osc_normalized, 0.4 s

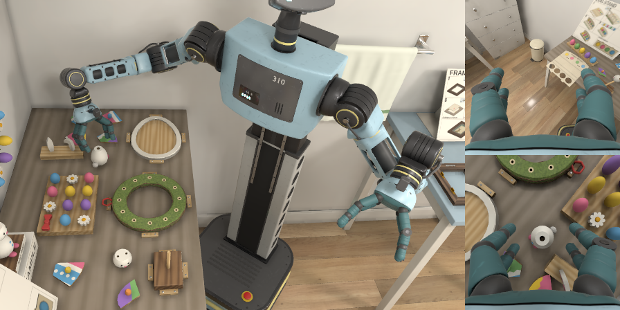R 299 -478 95, 10 45 -89, 98 -21 0, 79, tips 19 -48 131, 19 48 131, -19 48 131, -19 -48 131. L 394 408 402, 82 -6 -57, -7 -100 1, 112, tips 19 66 131, 19 -66 131, -19 -66 131, -19 66 131. Base. Camera 1048 361 1110, -66 -30 -69, -51 85 12

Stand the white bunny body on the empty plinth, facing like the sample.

[-0.002, -0.008, -0.089, 0.000, 0.000, 0.000, -0.26, 0.000, 0.034, -0.002, 0.000, -0.032, -0.004, 0.000, -0.032, -0.004, 0.000, 0.032, -0.004, 0.000, 0.000, 0.000, 0.000, 0.000, 0.000, -1.00, 0.000, 0.000, 0.000, 0.000, 0.000, 0.000, 0.000, 0.000, 0.000, 0.000, 0.000, 0.000, 0.000, 0.000, 0.000]
